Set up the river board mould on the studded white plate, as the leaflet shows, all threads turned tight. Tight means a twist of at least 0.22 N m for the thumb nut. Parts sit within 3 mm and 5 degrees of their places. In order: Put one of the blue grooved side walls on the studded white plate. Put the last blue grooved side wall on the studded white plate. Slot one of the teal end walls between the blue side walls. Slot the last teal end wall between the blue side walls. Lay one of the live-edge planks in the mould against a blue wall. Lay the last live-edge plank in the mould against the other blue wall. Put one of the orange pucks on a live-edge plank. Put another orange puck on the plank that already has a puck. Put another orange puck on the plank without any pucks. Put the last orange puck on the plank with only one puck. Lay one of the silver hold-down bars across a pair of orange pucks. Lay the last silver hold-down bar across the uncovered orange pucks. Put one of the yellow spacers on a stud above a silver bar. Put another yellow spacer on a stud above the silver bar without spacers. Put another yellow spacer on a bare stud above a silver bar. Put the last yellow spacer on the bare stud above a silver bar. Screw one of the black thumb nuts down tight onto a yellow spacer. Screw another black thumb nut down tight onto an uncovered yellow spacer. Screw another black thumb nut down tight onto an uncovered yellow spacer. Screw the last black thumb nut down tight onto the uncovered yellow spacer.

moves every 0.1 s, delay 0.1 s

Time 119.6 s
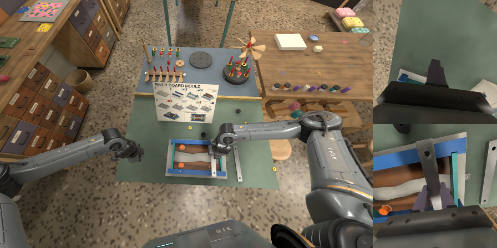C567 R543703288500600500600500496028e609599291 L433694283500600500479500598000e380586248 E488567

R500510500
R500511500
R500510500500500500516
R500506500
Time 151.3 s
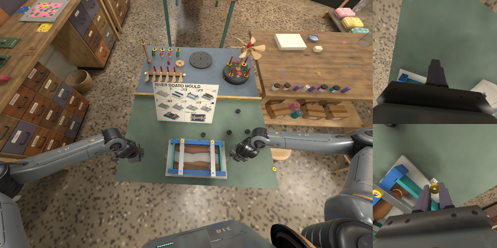C567 R572703282500600500584500446022e633588273 L433695283500600500479500598000e380586248 E488567

R459490469e473513525
R459489469e467516526
R460490468e461518527
R462492470
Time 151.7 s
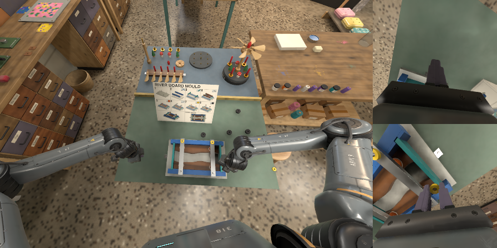C567 R554698268500600500584500446022e622595283 L433694283500600500479500598000e380586248 E488567

R467495474
R480503484500500500500
R493510494
R499508499
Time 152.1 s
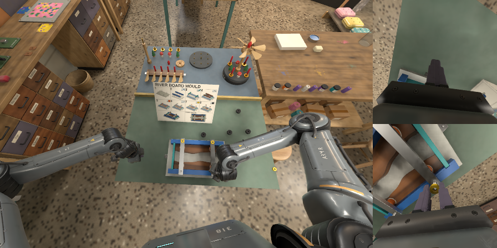C567 R543697259500600500584500446022e605602291 L433694283500600500479500598000e381586248 E488567

R500503500
hold
hold
R500504500
